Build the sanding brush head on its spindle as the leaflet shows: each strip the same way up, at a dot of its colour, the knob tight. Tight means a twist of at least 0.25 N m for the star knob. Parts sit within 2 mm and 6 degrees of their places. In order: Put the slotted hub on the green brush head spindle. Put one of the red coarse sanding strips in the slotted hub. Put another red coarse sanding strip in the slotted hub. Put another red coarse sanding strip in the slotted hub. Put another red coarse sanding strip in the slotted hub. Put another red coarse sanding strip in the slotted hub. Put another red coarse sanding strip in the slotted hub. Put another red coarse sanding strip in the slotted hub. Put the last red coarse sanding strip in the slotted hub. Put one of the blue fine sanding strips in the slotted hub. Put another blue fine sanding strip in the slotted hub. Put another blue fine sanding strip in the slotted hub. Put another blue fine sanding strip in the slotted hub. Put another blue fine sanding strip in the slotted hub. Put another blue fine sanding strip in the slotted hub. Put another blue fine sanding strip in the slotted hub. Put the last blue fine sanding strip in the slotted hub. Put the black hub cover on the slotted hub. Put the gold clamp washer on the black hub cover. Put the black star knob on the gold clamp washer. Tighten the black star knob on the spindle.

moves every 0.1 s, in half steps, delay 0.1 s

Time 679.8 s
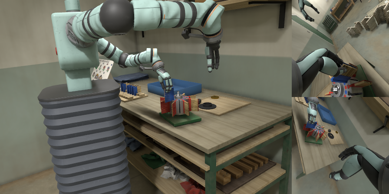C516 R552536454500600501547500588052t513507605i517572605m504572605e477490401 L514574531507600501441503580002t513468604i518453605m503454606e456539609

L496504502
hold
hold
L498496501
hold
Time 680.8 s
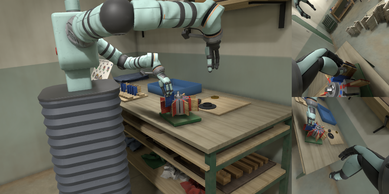C516 R552536454500600501547500588052t513507605i517572605m504572605e477490401 L514581531507600501441503580002t513468604i518453605m503454606e454542608

L496542502
L496532502
L496520502
L498508501
Lt499488495
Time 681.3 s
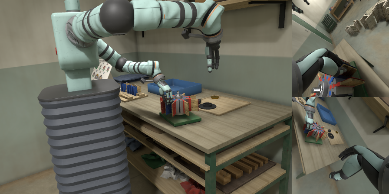C516 R552536454500600501547500588052t513507605i517572605m504572605e477490401 L514590531507600501441503580002t513468604i518453605m503454606e451546606

hold
L496498502
Lt499490497i500506498m500505497
L497494504t500497499i500502499m500502499
L496490505t500501500i500499500m500499500
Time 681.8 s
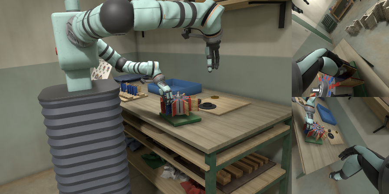C516 R552536454500600501547500588052t513507605i517572605m504572605e477490401 L514590531507600501441503580002t512469604i518453605m503455605e451546606

L497484504t500501500i500498500m500499500
L500474500t500501500i500498500m500498500
L497452504500498500500t500502500i500497500m500498500
L492434515500494500500t500505500i500495500m500494500
L482450548500478500500t500504500i500496500m500494500
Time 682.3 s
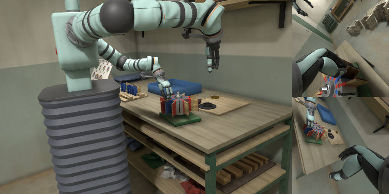C516 R552536454500600501547500588052t513507605i517572605m504572605e477490401 L514580533508600501439503579009t513472604i518449605m503451606e453542610

L470474580500462500500
L463492597498454501500
L461502602499452503500e424522549
L461506602501452502500
L464506603501452502500
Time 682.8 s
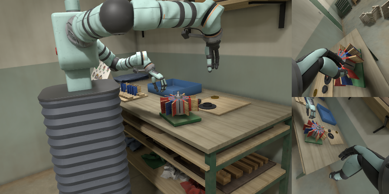C516 R552536454500600501547500588052t513507605i517572605m504572605e477490401 L506578555506600503414504552016t513475604i518447605m503446606e439545621

L464506603501452502500
L462508604500450500500
L462508604500450500500
L462506604501450502500
L462506604499450503500
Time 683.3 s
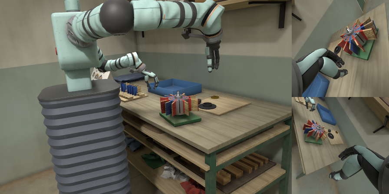C516 R552536454500600501547499588052t513507605i517572605m504572605e477490401 L496579583503600504400503507016t513475604i518447605m503446606e417547631

L462506604500452500500
L462506604500452500500
L462506604500450500500
L462508604500450500500e448486512
L462508604500450500500e454484511
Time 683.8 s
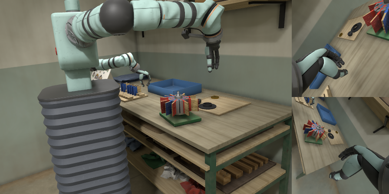C516 R552536454500600501547500588052t513507605i517572605m504572605e477490401 L485581614501600504410503457016t513475604i518447605m503446606e396543637

L461506605501450502500
L461506605501450502500
L462506604500450500500
L461506602500452500500
L461506602500452500500e480490501
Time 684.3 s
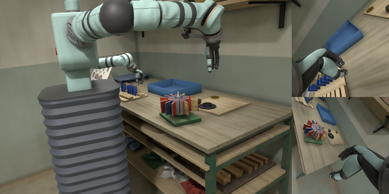C516 R552536454500600501547500588052t513507605i517572605m504572605e477490401 L476583640500600503435502424016t513475604i518447605m503446606e388541638

L462506604500450500500e488492502
L462506604500450500500e494496501
L462506604500450500500e501500502
L462506604500450500500e508500502
L460506603500450500500
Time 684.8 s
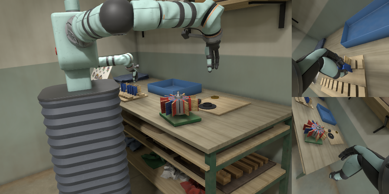C516 R552536454500600501547500588052t513507605i517572605m504572605e477490401 L465585671499600501481501402016t513475604i518447605m503446606e386539639

L460506603500450500500
L461506602502452499500
L461506602502452499500
L461506602500450500500m501500499
L463506601500450500500e556484516
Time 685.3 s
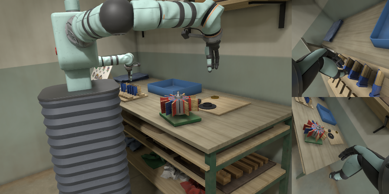C516 R552536454500600501547500588052t513507605i517572605m504572605e477490401 L455587696500600500523500403016t513475604i518447605m503446606e392539640

L465506596502454499500e560476520
L468506580502462499500
L475510559502470499500
L484516534503482501500
L491520514
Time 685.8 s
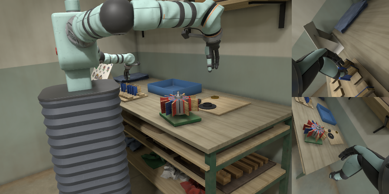C516 R552536454500600500547500588052t513507605i517572605m504572605e477490401 L447590718501600500556500417016t513475604i518447605m504446605e410533644

L495512503
hold
hold
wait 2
L499498498
L501498497
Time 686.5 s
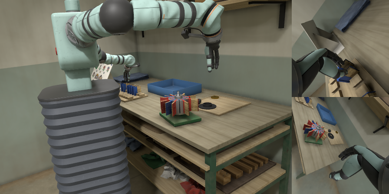C516 R552536454500600500547500588052t513507605i517572605m504572605e477490401 L447592719500600500557500418016t513475604i518447605m504446605e411533644

L501500497
hold
hold
L499496498
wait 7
L496496500
hold
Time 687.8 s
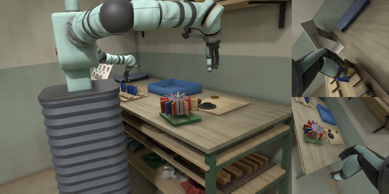C516 R552536454500600500547500588052t513507605i517572605m504572605e477490401 L447592718500600500557500418016t513475604i518447605m504446605e411533644

L497496499
hold
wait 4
L499504498
L499512498
L497520499
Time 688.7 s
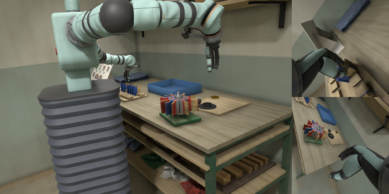C516 R552536454500600500547500588052t513507605i517572605m504572605e477490401 L447593718500600500557500418016t513475604i518447605m504446605e412533644

L497526499
L499522498
L499514498
L497506499
hold
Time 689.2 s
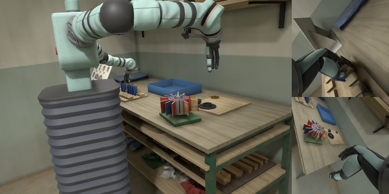C516 R552536454500600500547500588052t513507605i517572605m504572605e477490401 L447599718500600500557500418016t513475604i518447605m504446605e414534643

hold
hold
Lt500498500i500502500m500502500
Lt500495500i500504500m500504500
Li500504500
Lt500496500i500504500m500504500
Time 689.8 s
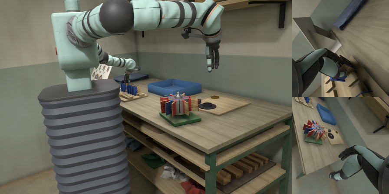C516 R552536454500600500547500588052t513507605i517572605m504572605e477490401 L447600718500600500557500418013t513473604i518448605m504448605e415534643

Lt500496500i500505500m500504500
Lt500496500m500504500
Lt500501500i500504500m500504500
Lt500498499i500502499m499500500
Lt501492497i499505498m500501499
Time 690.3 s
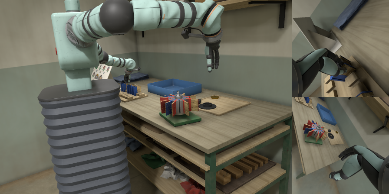C516 R552536454500600501547500588052t513507605i517572605m504572605e477490401 L447599718500600500557500418004t513470605i518453606m504453605e415534643

Lt501485495i499507497m500502498
L499496498t502485495i499508497m500503498
L499486498m500504498
L497472499
L497450499
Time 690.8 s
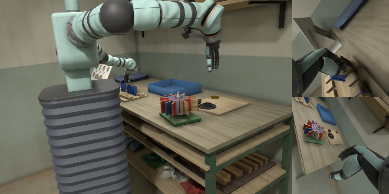C516 R552536454500600500547500588052t513507605i517572605m504572605e477490401 L447599718500600500557500418002t513468604i517454605m503453605e414534643

L499430494499502498500
L503416480500510500500
L511414465500522500500e445492507
L517432443498536501500e436496503
L524450422498548501500
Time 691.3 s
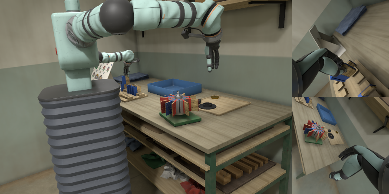C516 R552536454500600500547500588052t513507605i517572605m504572605e477490401 L448580715501600501549500413002t513468604i517453605m503453605e402533645

L529472410500556500500
L532486403500562500500
L532492399497564499500t501488495i500509496
L532494399496562500500
L532494399498564501500
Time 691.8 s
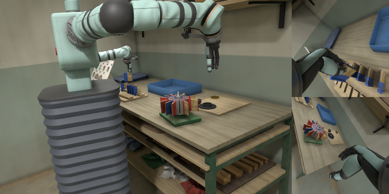C516 R552536454500600501547500588052t513507605i517572605m504572605e477490401 L458573688500600501492501400002t513468604i518454605m503453605e383533642

L532494399498564501500e470484500
L534494398497564499500
L535494400497564499500
L532494399497564499500
L533492401497564499500
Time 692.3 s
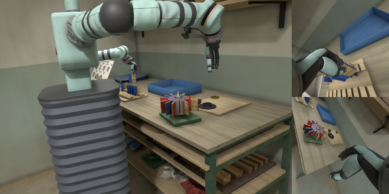C516 R552536454500600501547500588052t513507605i517572605m504572605e477490401 L468571660500600501437501422002t512468604i518454605m503453605e378530642

L533492401499564498500
L533494401499564498500
L532494399498566501500
L534492398498566501500
L535492400497564499500
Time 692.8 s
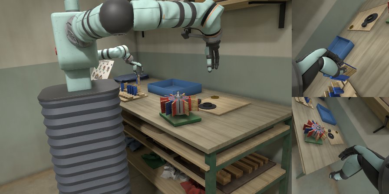C516 R552536454500600500547500588052t513507605i517572605m504572605e477490401 L477570633500600501404500473002t512468604i518454605m503453605e384529645

L535492400497564499500
L533492401497564499500e562514501
L533492401497564499500
L533492401497564499500
L534492398498564501500
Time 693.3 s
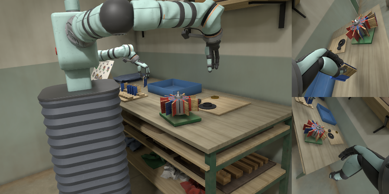C516 R552536454500600500547500588052t513507605i517572605m504572605e477490401 L486569608500600501404500527002t512468604i518454605m503453605e397531645

L534492398500564500500e593518480
L534492398499566498500e596518472
L534490398497566499500e601512464
L533492401498564501500e604508456
L533492401500562500500e603504447
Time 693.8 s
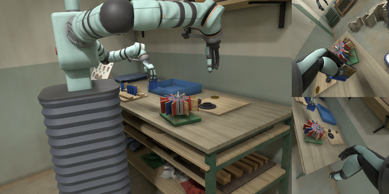C516 R552536454500600500547500588052t513507605i517572605m504572605e477490401 L496568580500600501437500578002t512468604i518454605m503453605e423535640

L531492402499562498500e601500439
L528490408497560499500e594494434
L527492418498552501500e582490433
L520500435500542500500e562494438
L513510452499532498500e541500449
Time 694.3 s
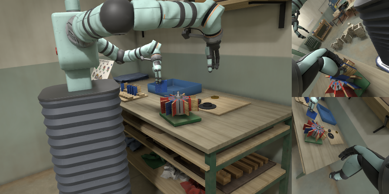C516 R552536454500600501547500588052t513507605i517572605m504572605e477490401 L505566554500600500489500599002t512468604i518454605m503453605e450534623

L506516474499516498500
L500520491499506498500
hold
L496502502
hold
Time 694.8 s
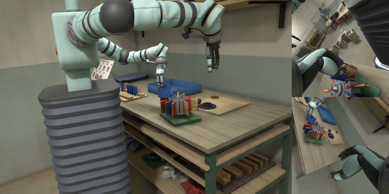C516 R552536454500600501547500588052t513507605i517572605m504572605e477490401 L508571547500600500506500600002t512468604i518454605m503453605e456535615

hold
hold
hold
L497496504
L497496506
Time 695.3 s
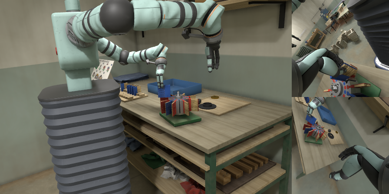C516 R552536454500600501547500588052t513507605i517572605m504572605e477490401 L508571547500600500505500600002t512468604i518454605m503453605e455535615

Lt502488496i499508497m501505497
hold
hold
hold
hold
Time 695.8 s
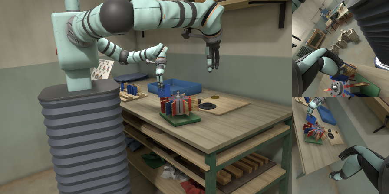C516 R552536454500600501547500588052t513507605i517572605m504572605e477490401 L508571547500600500505500600002t513469604i518454605m504453604e455535616

hold
L502500504497496504500
L505502504496492509500
L502506504
L499508503
L498508501
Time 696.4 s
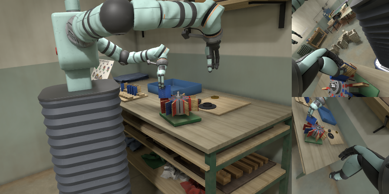C516 R552536454500600501547500588052t513507605i517572605m504572605e477490401 L509572548496600498502502600002t513469604i518454605m504453604e455536615

L498508501
L496508502
L496508502
Lm499504499
L498500501
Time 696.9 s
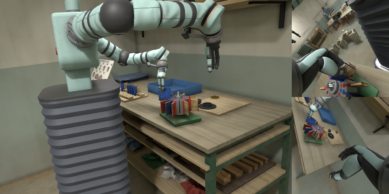C516 R552536454500600501547500588052t513507605i517572605m504572605e477490401 L509575548496600498502502600002t513469604i518454605m504453604e455537614

hold
hold
L496504502
L496516502
L496530502
